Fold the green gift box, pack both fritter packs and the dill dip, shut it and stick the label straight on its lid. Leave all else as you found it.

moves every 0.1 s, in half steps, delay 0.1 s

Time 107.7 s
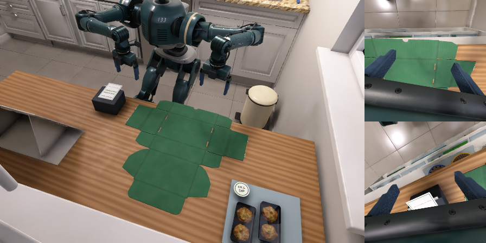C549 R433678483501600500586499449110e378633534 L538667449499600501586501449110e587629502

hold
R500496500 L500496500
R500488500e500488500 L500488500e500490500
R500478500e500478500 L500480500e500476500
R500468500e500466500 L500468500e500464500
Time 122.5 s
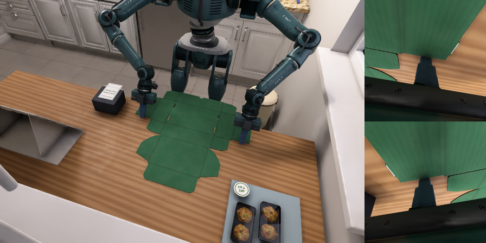C549 R454704434487590459596500471000e416621507 L571704399488590459596500471000e627614460

R500492504503500499540 L501486503
R502480507503504497540 L499462497
R499472508505518493540 L488426487501500503500
R500478517507534486540 L476408483
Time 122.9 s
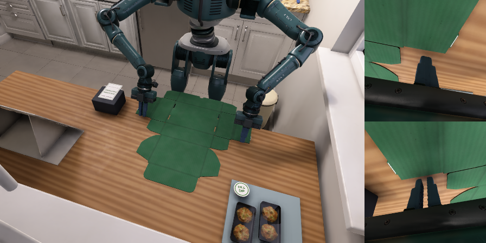C549 R454702435488591461595499469014e416620508 L571699399488591460596500471000e628612460

R502486524512546479540 L463402480502500505500e494462487
R500494528513552475540 L449406481502500505500e483462481
R500498530515556476540 L442410483504500506500
R502498530515556476540 L438412484504500508500
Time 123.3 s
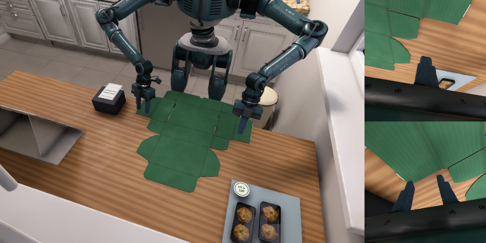C549 R454699441491596473578489438050e414620509 L562678395485591461596504471000e628604458

R503498531514556473540 L436414483504500508500
R502498530514556473537 L435412480504500508500
R502498530513556475500 L437412481505500508500
R502498530513556475500 L436412483505500508500e458466476
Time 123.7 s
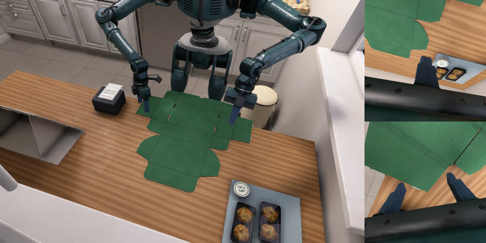C549 R455698447501599485543486411086e412621513 L548659391479591464595510471000e622599453

R502498530513554475500 L436412483504500508500e453462478
R501498532514556473500 L436412483504500508500
R503500533516556474500 L438414484504500506500
R502500529515552476500 L437412481504500506500
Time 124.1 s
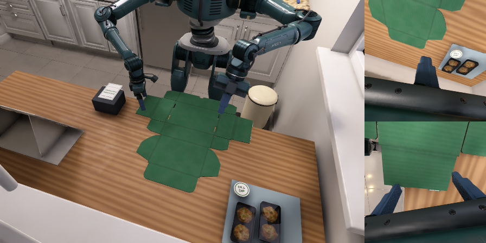C549 R455698454515598492500491400100e409622519 L535640388474591468594517471000e612592449

R502504524511544481500 L436412483504500508500
R502510518507532486500 L436414483504500508500
R501522509503516491500 L436412483504500508500e430460493
R501530503 L440416484504500508500e429456497
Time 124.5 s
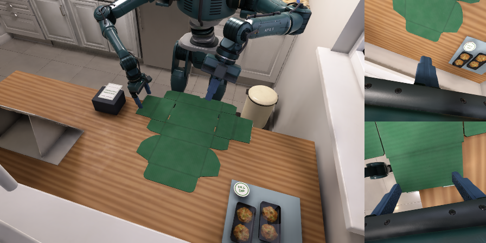C549 R455699459526596493471501404100e407624525 L521621384469591471593522471000e599585445

R500530500500500500500 L450430486502500505500e434470499
R500520500 L466452489500500504500e449480498
R500510500 L481476495501500503500
L494492498
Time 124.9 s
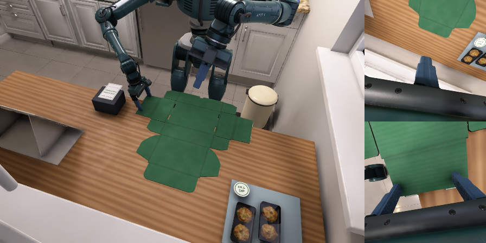C549 R455704459527596492470501405100e408626525 L511608382466590472592527471000e585578445

hold
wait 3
L499502497
hold
L499502497
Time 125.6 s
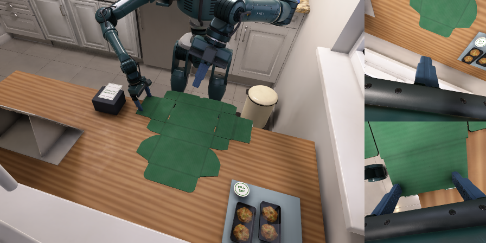C549 R455704459526596492470500405100e408626526 L511607382466590473592527472000e584578445

hold
hold
R499508502495500502500
R499508502486500503500
R501510503476500506500
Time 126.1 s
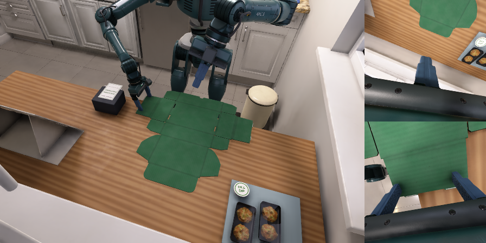C549 R455704459525596489470497405101e407626526 L511608381465590473592527472000e584578445

R502510501467500509500
R502510501462500511500
R502508501462500511500
R502508501462498510500
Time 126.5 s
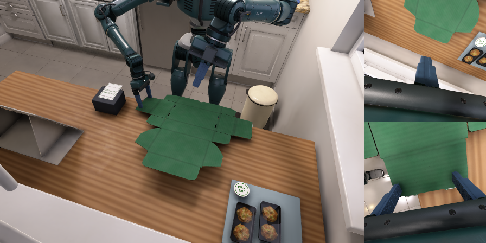C549 R455703459518592466471472408101e405625534 L511607382465590473592527471000e584578445

R503508499463498508500
R503508499472500507500
R501510496479500505500
R502510494483500505500e503510510
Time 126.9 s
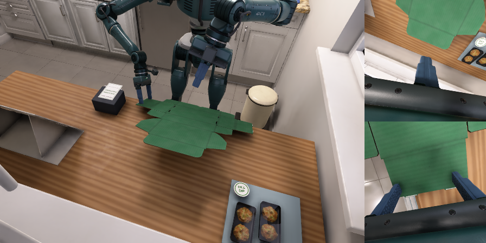C549 R455702460512583446474450417101e404627542 L511607382465590473592527471000e584578445

R507508492484498503500e510526519
R507508492484498503500e525556548
R516504487482498502500e548584567
R514504486483498500500e568596576
